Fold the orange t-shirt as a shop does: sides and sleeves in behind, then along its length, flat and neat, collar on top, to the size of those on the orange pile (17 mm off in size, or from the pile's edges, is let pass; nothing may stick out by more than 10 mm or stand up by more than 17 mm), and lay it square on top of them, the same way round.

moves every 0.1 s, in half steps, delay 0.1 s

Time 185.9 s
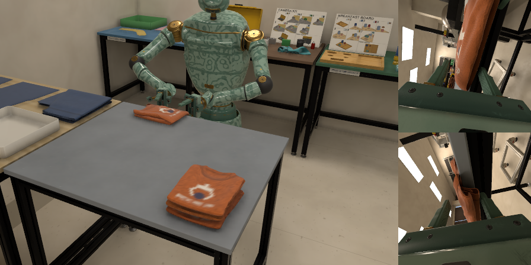C527 R453673649483500401500600500064e415649752 L483673635436501423501600500064e586649673

R502496506
hold
hold
hold
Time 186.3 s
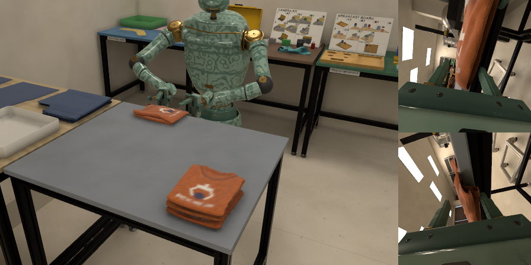C527 R454673650483500401500600500064e415649753 L483673636436501423501600500064e587649673

hold
hold
R500496500 L501496502
hold
L501496502
hold
hold
R501496502500500500491 L500496500500500500491
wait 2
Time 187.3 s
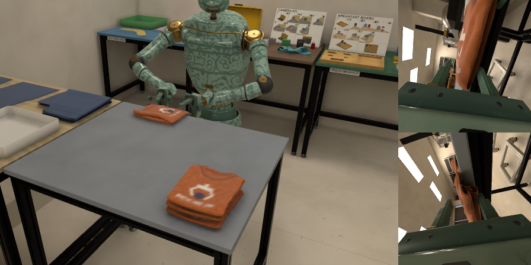C527 R454672650483500401500600500055e415649753 L483672636436501423501600500055e587649673

R500498500 L501498502
R500498500500500500491 L501498502500500500491
hold
hold
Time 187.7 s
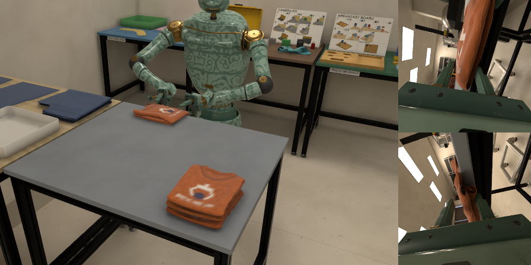C527 R454672650483500401500600500046e415649753 L483672637436501423501600500046e587649673

R501498502500500500494 L500498500500500500494
hold
hold
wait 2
R499496503 L502496503
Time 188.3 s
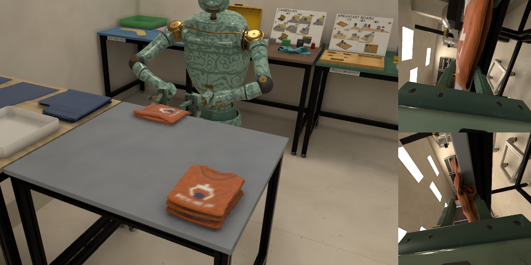C527 R454672650483500401500600500040e415649753 L483672636436501423501600500040e587649673

R500494504500500500497 L503494505498500501497
R503492505500500500507 L503492505498500501507
R503492505 L500492504
R500492504 L500492504
